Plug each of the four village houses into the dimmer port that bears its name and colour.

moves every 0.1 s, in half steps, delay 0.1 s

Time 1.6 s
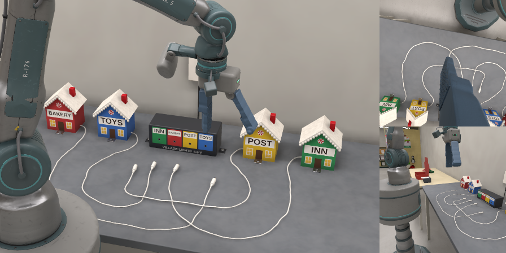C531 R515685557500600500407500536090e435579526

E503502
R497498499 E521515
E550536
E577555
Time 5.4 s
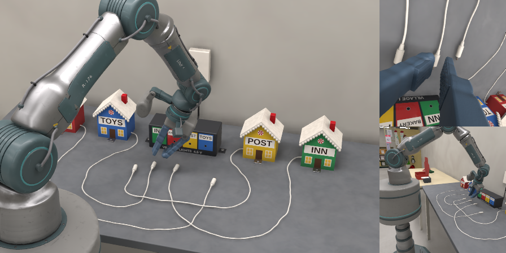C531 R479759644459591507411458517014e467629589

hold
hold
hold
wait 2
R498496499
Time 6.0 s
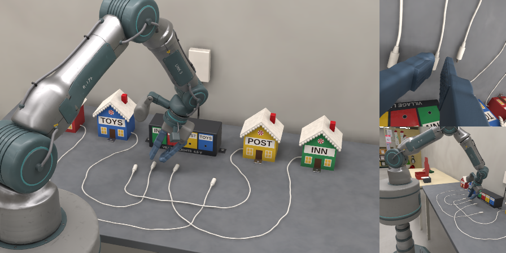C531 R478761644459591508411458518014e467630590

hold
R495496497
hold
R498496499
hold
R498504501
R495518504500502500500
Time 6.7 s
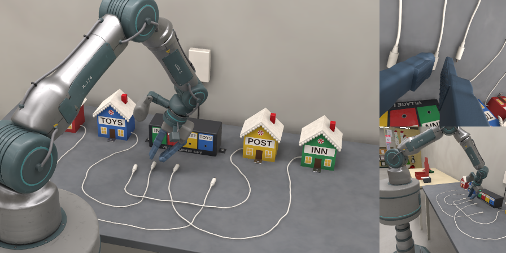C531 R478760644459591508411458518014e467630590

R491530507500504500500
R488538508500504500500
R487538506
R487530504502502499500
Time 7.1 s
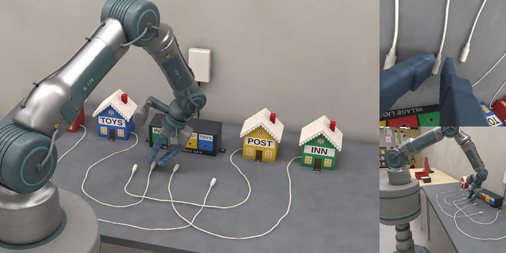C531 R476768646458591508412458520014e468635593

R489522504
R492518500
R494516500
hold
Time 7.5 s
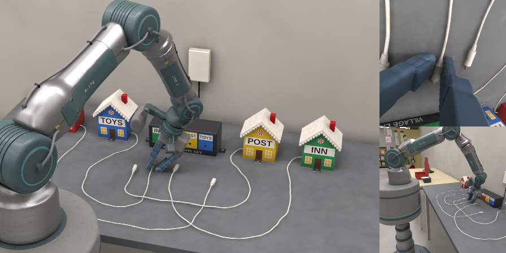C531 R475771646459591509411458520012e468637594

hold
R492514500499500503489
hold
hold
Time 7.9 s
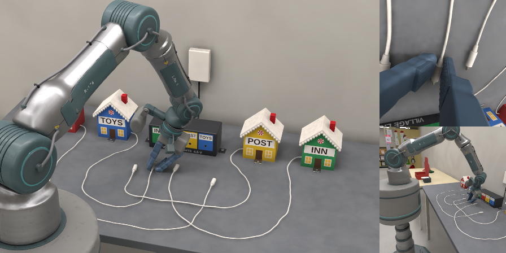C531 R475771646460591509411459520011e468637594

hold
R492508500
R498494501
R507478502
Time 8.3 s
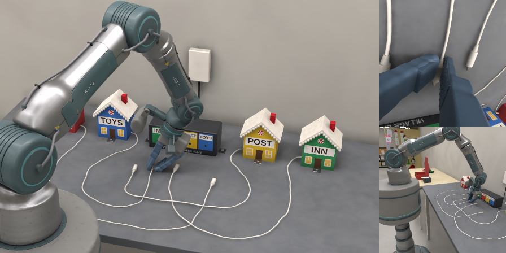C531 R475772646459591509411458520008e468637594

R534460500
R560452496
R582462493502502499500
R592480494500504500500
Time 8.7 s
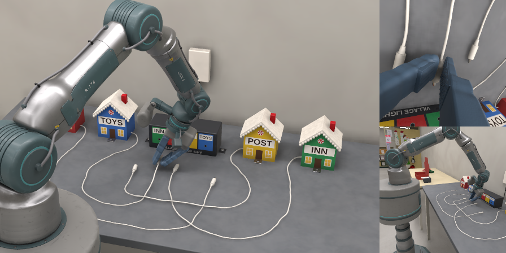C531 R484765646459591509412458520008e472636590

R596492497
R594498503500502500500
R584498516
R567500530
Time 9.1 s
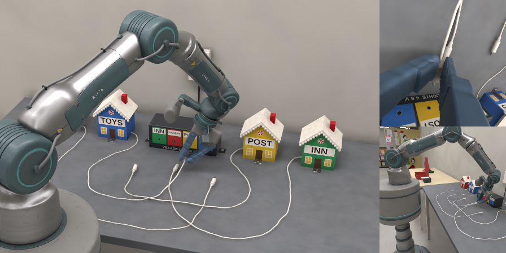C531 R502763646458590509412457522008e479642588

R540500537
R518500534
R503498520501502497500
hold
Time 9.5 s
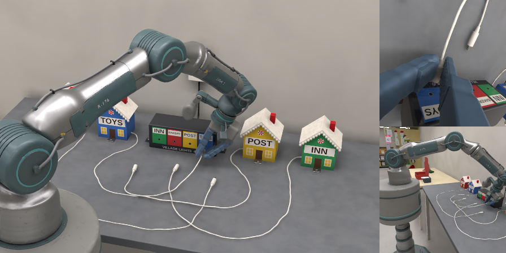C531 R512764654459591509412458522008e483654589

R497496499
hold
hold
R498498507
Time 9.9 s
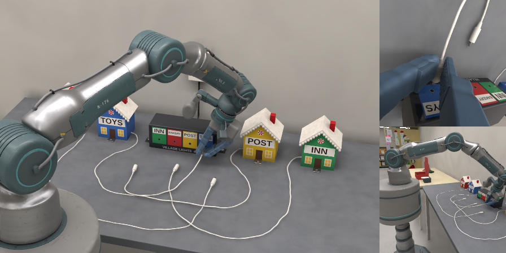C531 R513764654459591510412458523008e483654589

R499498515
R500498519
R501498516
R503496514
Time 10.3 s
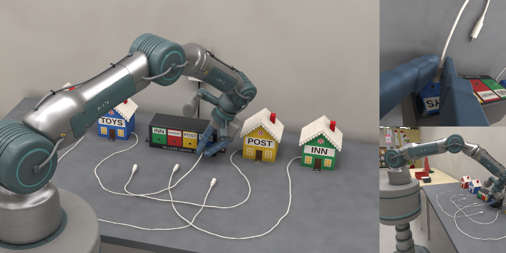C531 R513764657459591510412458523008e482658591

R502496512
R501496510
hold
hold
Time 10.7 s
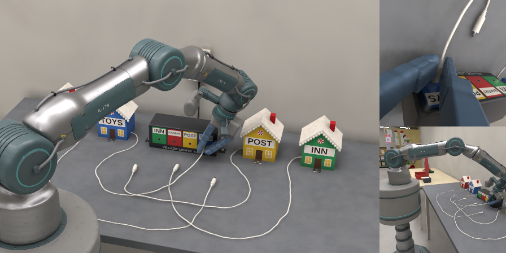C531 R513764658459591509412458523007e482660591

hold
R502496512
R504496518
hold
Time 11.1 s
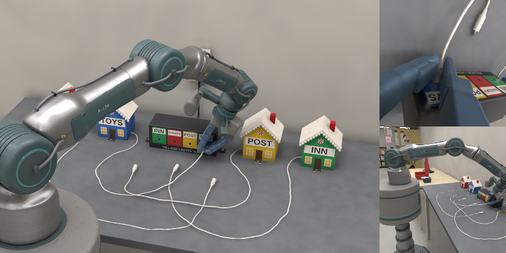C531 R514764659459591509412458523007e482663592

hold
R499496504
R499496496
R497496492
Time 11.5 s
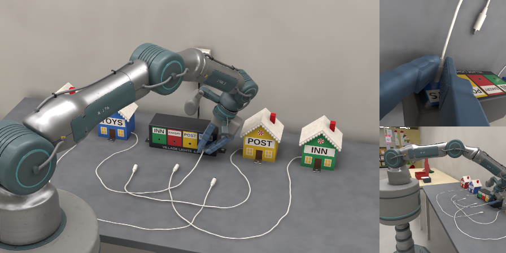C531 R514764659459591509412458523007e482663592

hold
hold
R496496495500500500510
R496496495500500500507
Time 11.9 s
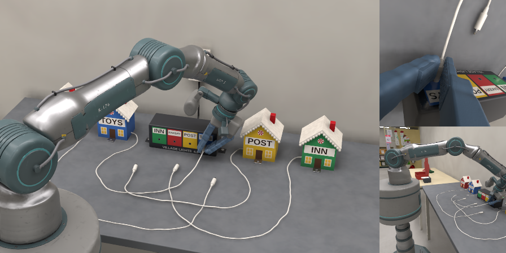C531 R514764659459591510412458523007e482660591

hold
hold
R499494496
R502480495
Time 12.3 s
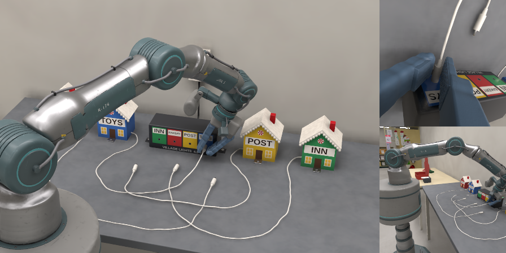C531 R513764659459591510412458522014e482660591

R503466490500502500500
R486462471500504500500
R462470452500508500500
R434488452500510500500
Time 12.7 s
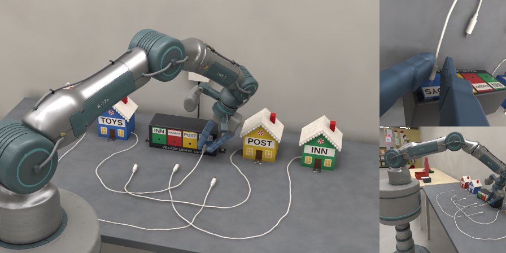C531 R512759655459591511413458524014e482653589

R418508465500510500500
R430522477
R456522480498502501500
R480512485
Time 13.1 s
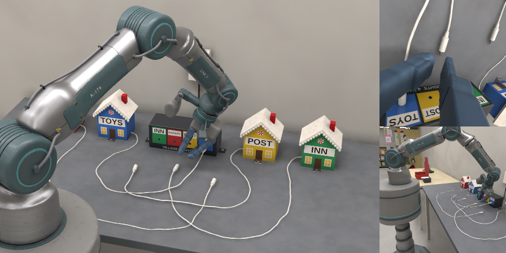C531 R499761648460591514414458529014e477638587

R492502492
hold
hold
R490508493
R483518486
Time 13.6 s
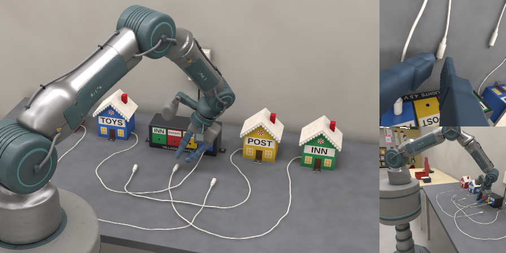C531 R497762647460591513414457530014e477638587

R476528480
R475530483500498500500
R476530486
R483524492
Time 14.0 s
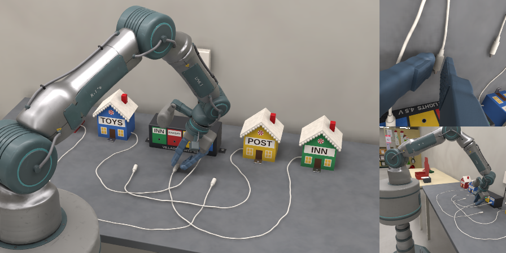C531 R493768644459590513414457529014e476639588

R489520496
R495518498
R493516499500500500500
hold
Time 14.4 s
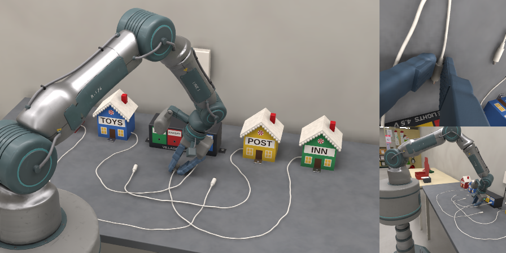C531 R492771643460591513414458529012e477640589

hold
hold
R491514499499500503489
hold
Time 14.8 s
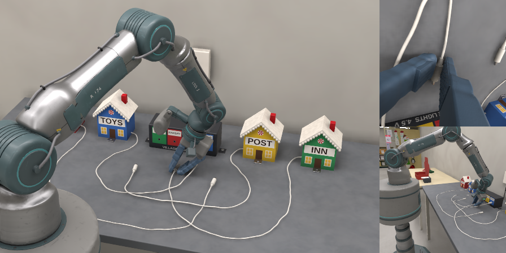C531 R492772643461591513413459529011e476640589

hold
hold
hold
hold
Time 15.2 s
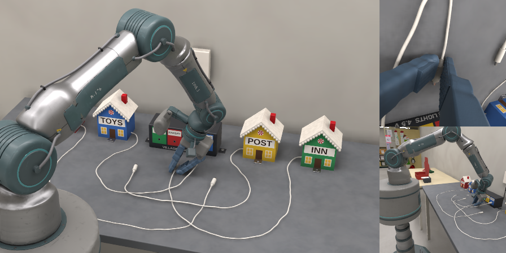C531 R492772643461591513414459529008e476641589

R489502500
R486488504
R477468512500498500500
R465450519500496500500
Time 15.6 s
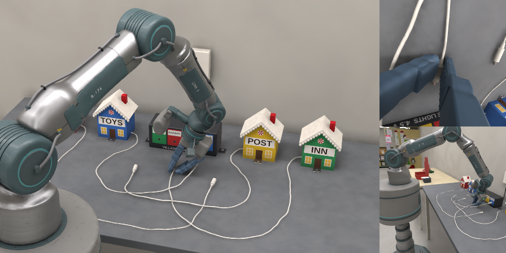C531 R491771644460591513414458529008e476640589

R446454532500494500500
R431474542500492500500
R435490554501492502500
R455498562501494502500
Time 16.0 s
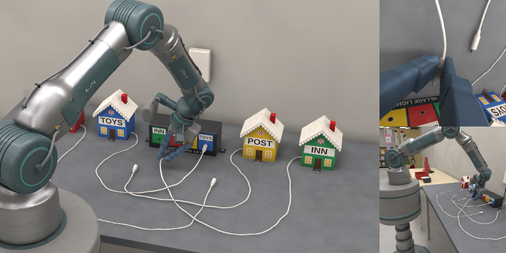C531 R481764650460591511413458525008e469634592

R478500557
R494500544
R503498527502500499500
hold
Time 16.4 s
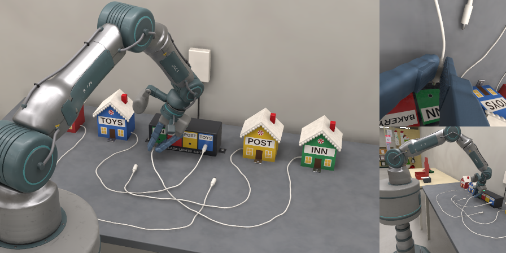C531 R475764662459591509412458523008e465640597

hold
hold
R498498501
R499498509
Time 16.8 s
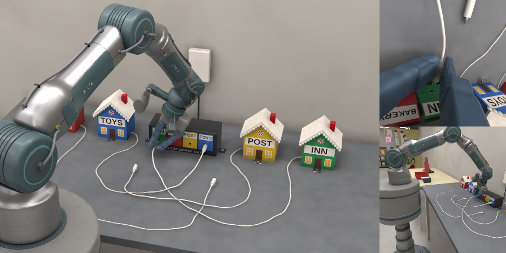C531 R476764663459591510412458523008e465640598

R501498516
R502498518
R501498516
R500498513
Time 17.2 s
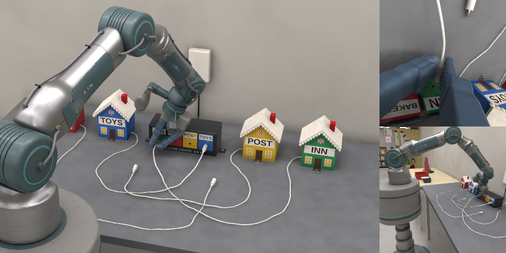C531 R477764666459591510412458523008e464643599

R503498514
hold
hold
hold
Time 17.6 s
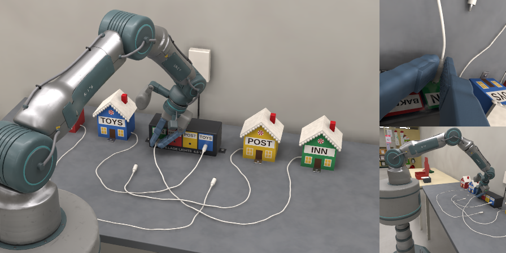C531 R477764668459591509412458523007e465645600

R501498516
R504498524
R503498522
hold
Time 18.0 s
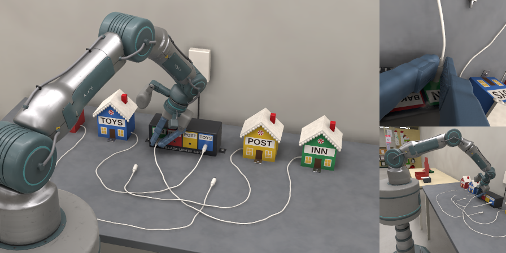C531 R477764669458590509412457523007e465647600

R500498506
R497498499
R496498495
hold
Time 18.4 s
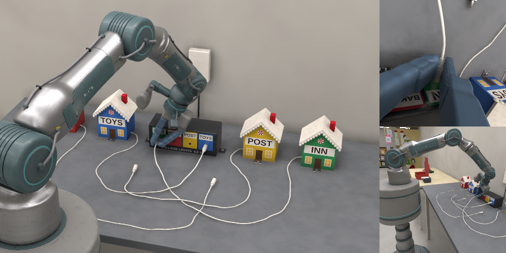C531 R477764669459591510412458523007e465646600

hold
R497496497500500500510
R497496497500500500507
hold
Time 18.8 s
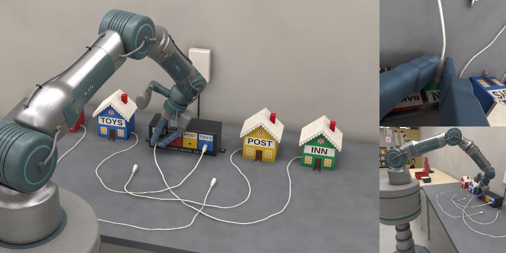C531 R477764669459591510412458523012e464645600

hold
R499494498
R502482495
R504468488
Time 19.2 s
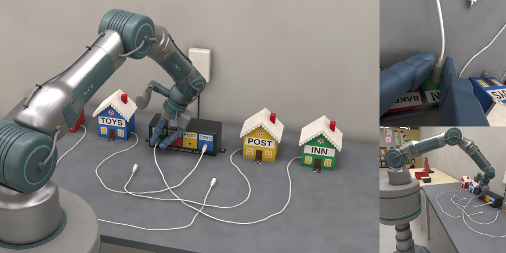C531 R477764669459591510412458523014e464644600

R498464469500496500500
R489470449500494500500
R472484436500492500500
R456496430500492500500
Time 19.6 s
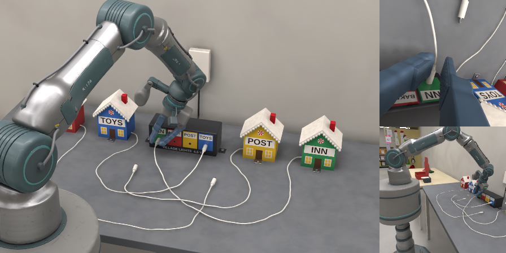C531 R476758661459591509412458520014e464637596

R451510436500490500500
R457516446500492500500
R470518460498494501500
R481516474
